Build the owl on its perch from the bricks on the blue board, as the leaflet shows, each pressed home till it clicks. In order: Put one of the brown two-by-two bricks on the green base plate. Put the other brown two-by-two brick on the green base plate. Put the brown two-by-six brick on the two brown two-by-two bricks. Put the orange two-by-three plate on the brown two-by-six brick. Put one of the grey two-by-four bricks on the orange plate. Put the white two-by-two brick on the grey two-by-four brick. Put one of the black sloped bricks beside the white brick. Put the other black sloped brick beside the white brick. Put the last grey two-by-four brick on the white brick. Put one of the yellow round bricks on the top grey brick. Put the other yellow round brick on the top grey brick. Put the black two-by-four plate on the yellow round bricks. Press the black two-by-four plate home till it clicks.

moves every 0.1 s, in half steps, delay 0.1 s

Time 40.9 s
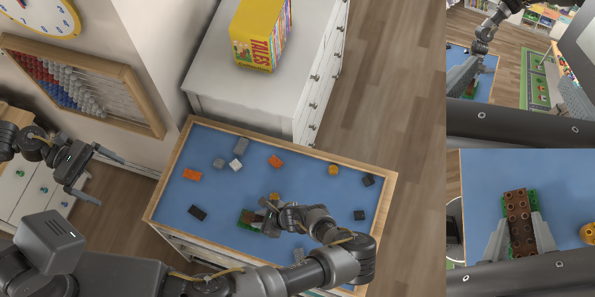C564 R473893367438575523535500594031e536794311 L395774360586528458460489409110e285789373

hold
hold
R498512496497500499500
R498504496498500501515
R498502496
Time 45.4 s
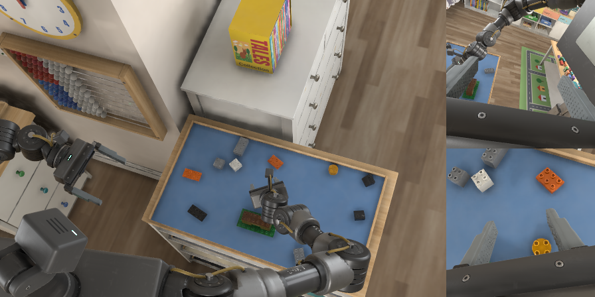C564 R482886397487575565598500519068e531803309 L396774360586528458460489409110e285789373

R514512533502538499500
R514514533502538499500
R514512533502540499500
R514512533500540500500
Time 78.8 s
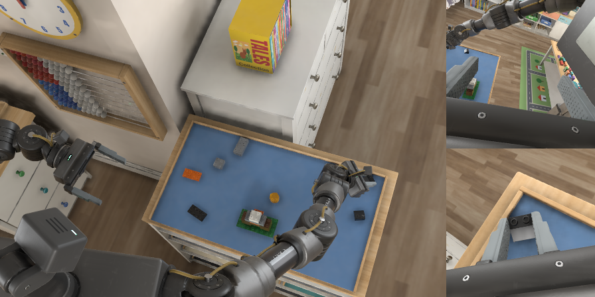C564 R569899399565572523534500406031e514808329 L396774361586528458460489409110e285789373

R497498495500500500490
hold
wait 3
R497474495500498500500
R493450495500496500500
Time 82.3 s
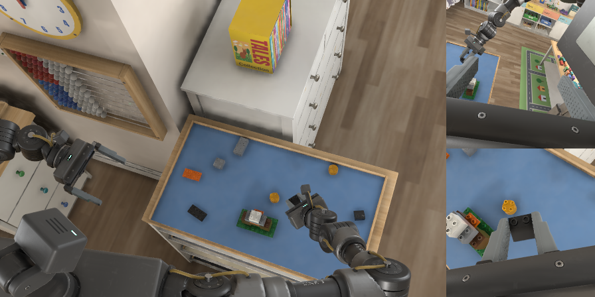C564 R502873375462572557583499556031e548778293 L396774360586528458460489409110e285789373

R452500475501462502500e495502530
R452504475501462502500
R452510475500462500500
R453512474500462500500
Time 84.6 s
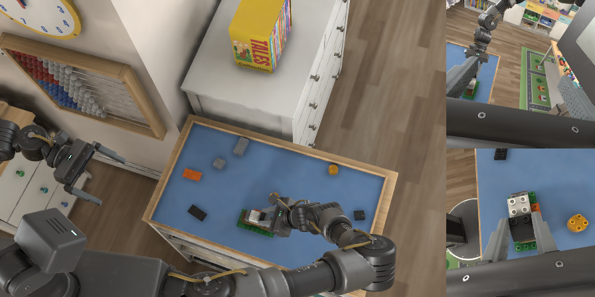C564 R479879364435572524535500594031e544782305 L396774361586528458460489409110e285789373

R497510499
R499508498
R501508497
R501508497
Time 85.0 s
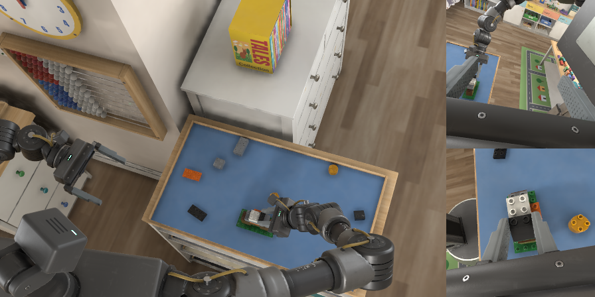C564 R479880365435572524535500594031e543783306 L396774361586528458460489409110e285789373

R501510497
R501514497
R501516497499500498500
R501514497
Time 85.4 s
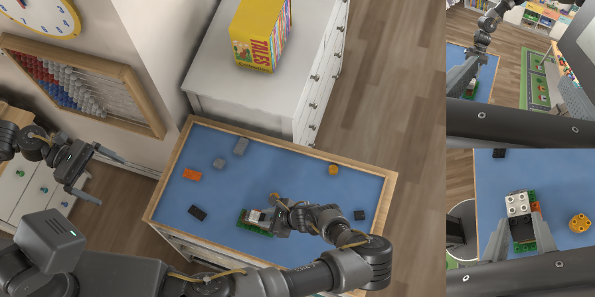C564 R479881365435572524535500594031e543784306 L395774360586528458460489409110e285789373

R501516497498500496500
hold
hold
R501510497499500498500
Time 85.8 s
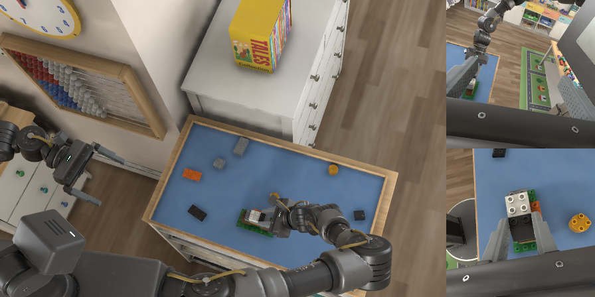C564 R479881365435572524535500594031e543784307 L395774360586528458460489409110e285789373

R501506497
R501500497500500500500
R501494497
R501496497
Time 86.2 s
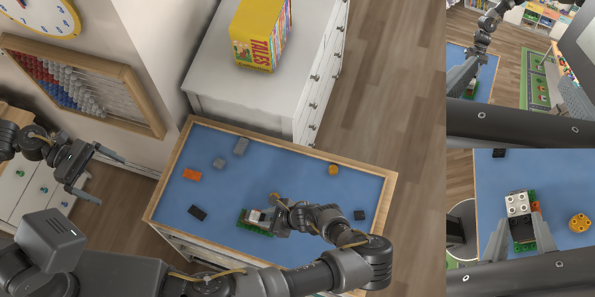C564 R479881365435572524535500594031e543784306 L396774361586528458460489409110e285789373

R499500498
R498504496
R499506498
R499510498
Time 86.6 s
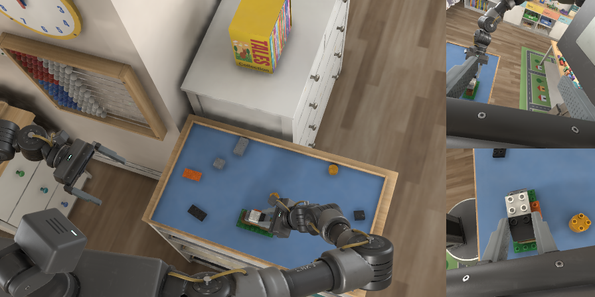C564 R479881365435572524535500594031e543784306 L396774361586528458460489409110e285789373

R501512497
R501516497499500498500
R499520498
R499520498498500496500
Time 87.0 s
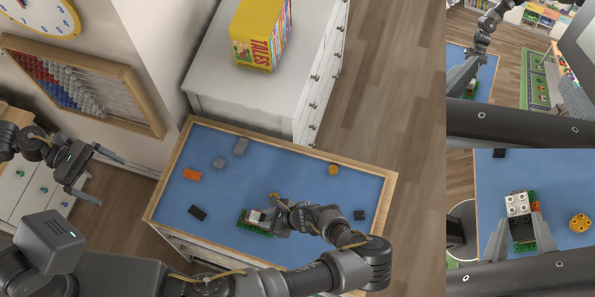C564 R479881365435572524535500594031e543785306 L395774360586528458460489409110e285789373

hold
hold
R499504498
R501490497
R504480496500500500500
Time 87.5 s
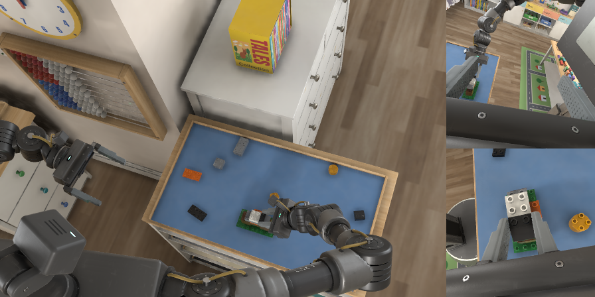C564 R479881365436573524535500594031e543784306 L396774360586528458460489409110e285789373

R506474495
R505484493501500502500
hold
hold
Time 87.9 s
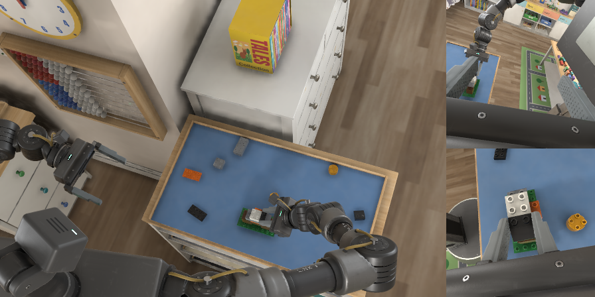C564 R480877364435572524535500594031e545782305 L396774360586528458460489409110e285789373

hold
hold
hold
R500500496
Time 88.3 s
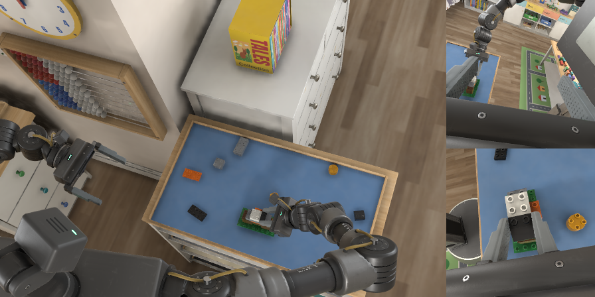C564 R480878364435572524535500594031e545782305 L396774361586528458460489409110e285789373

R500500496
hold
hold
R501510497
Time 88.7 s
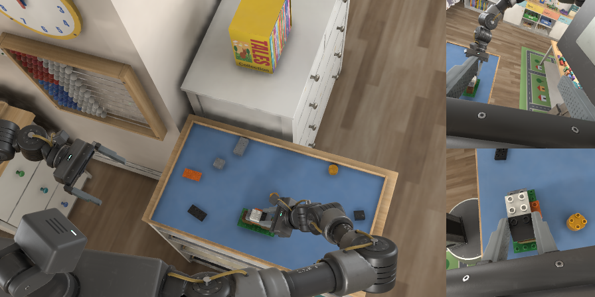C564 R480877364435572524535500594031e545782305 L396774361586528458460489409110e285789373

R501518497
R500520496
R499516498
R499512498
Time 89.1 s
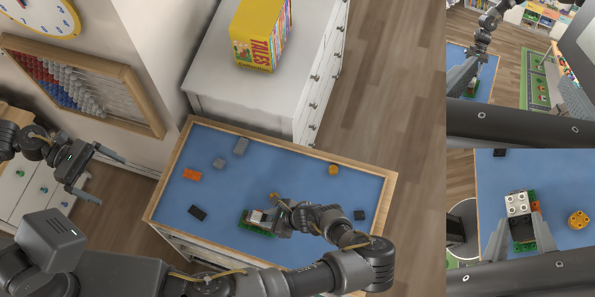C564 R480881364435572524535500594031e543784305 L396774361586528458460489409110e285789373

R499510498
R501508497
R501508497
hold
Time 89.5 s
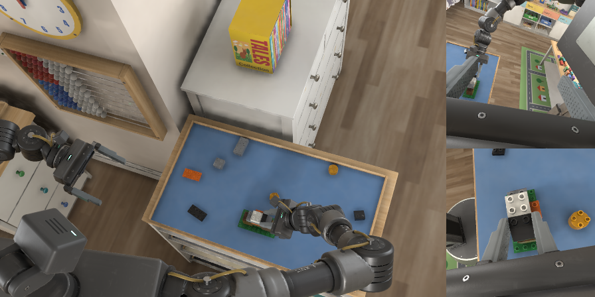C564 R480882364435572524535500594031e543784305 L396774360586528458460489409110e285789373

hold
R501506497
R501502497500500500515
hold
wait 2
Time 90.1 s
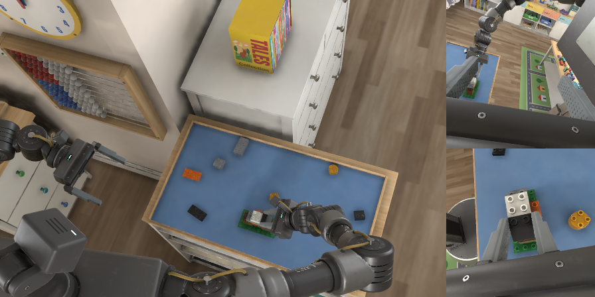C564 R480881364435572524535500594031e543784305 L396774361586528458460489409110e285789373

hold
hold
hold
hold
hold
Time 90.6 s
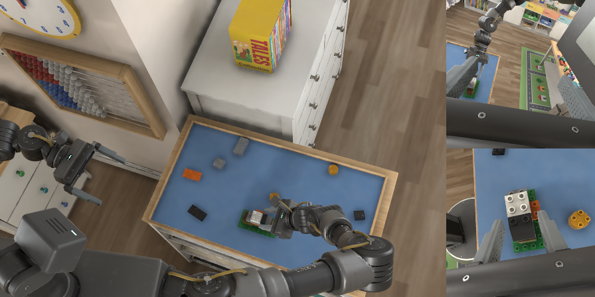C564 R480882364435572524535500594046e543784305 L396774361586528458460489409110e285789373

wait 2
R504480498500502500506
R513464500500508500500
R539474503499518498500
R564498503499530498500
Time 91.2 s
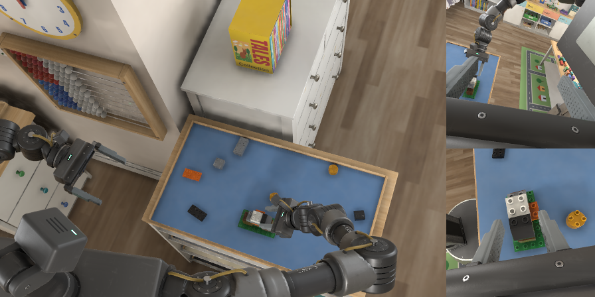C564 R482877364436572526538500592052e546781302 L396774361586528458460489409110e285789373

R579514505500536500500
R581518504500538500500
R581518506502538499500
R581518506502536499500
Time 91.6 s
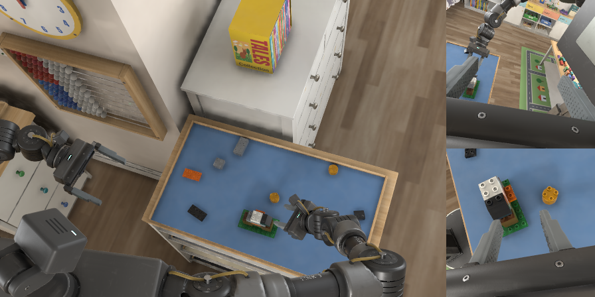C564 R498879366445573541561501580052e548780294 L396774360586528458460489409110e285789373

R581518506499538498500
R579518505499538498500
R581518506500538500500
R585518504500538500500
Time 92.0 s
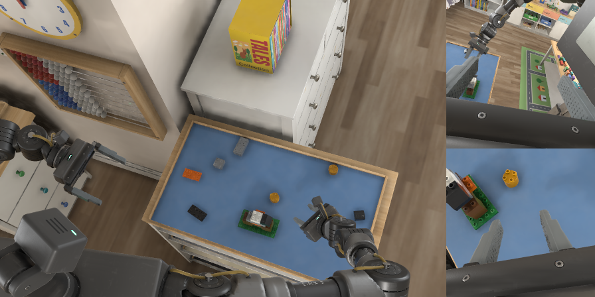C564 R515883368459573554580500560052e548780289 L396774361586528458460489409110e285789373

R582516503499538498500
R581518502499538498500e496510504
R584518503501538497500
R582518503502538499500
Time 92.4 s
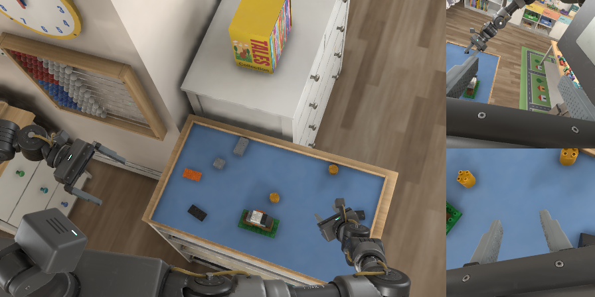C564 R531886369473574562592501540052e548781288 L396774361586528458460489409110e285789373

R581518502500538500500
R581516502499536498500
R572514502499532498500
R561514501499528498500
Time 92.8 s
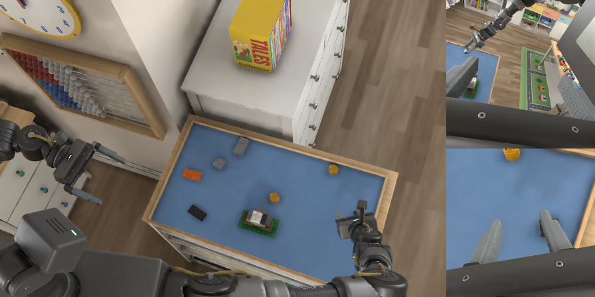C564 R548889370490574567599500514052e547784287 L396774361586528458460489409110e285789373

R536508500500518500500
R513504498
hold
hold
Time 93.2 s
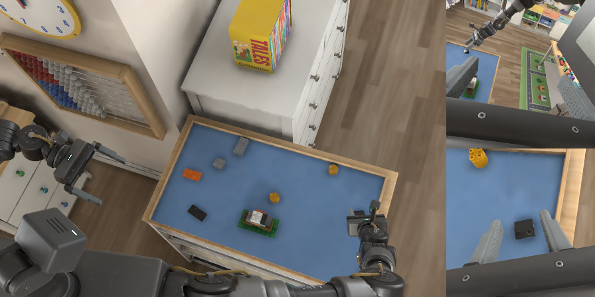C564 R557891370499574567600500501052e546786288 L396774361586528458460489409110e285789373

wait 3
R499500498
hold
R499500498
hold
hold
R499518498
R499536498
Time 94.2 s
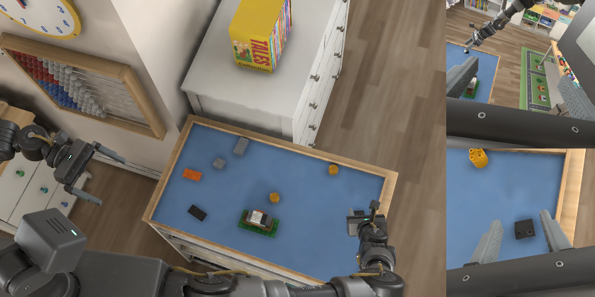C564 R557891370499574567600500501052e546786288 L396774361586528458460489409110e285789373

R498544496
R498538496
R498524496
hold
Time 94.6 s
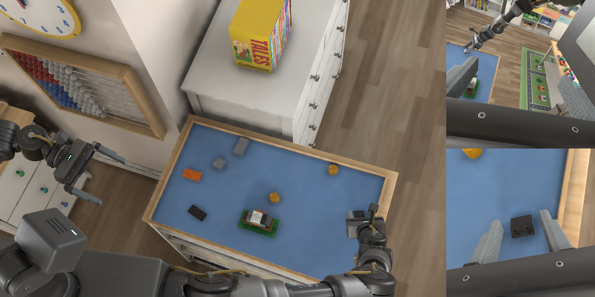C564 R556898370499574567600500501052e542793290 L396774361586528458460489409110e285789373

hold
R499500498500500500460
R501502497500500500460
R501502497500500500460
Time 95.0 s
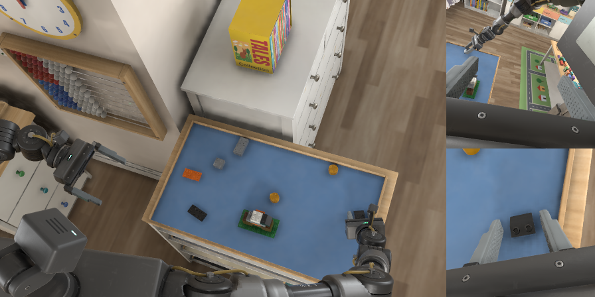C564 R556899370499574567600500501050e542794291 L396774360586528458460489409110e285789373

R499502498500500500465
R499500498
hold
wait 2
R499478498
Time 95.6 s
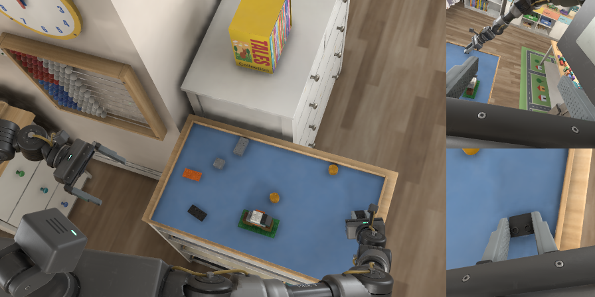C564 R556899370499574567600500501031e542794291 L396774361586528458460489409110e285789373

R497452499500498500500
R487424497500494500500
R476410496500490500500
R468402498500488500500
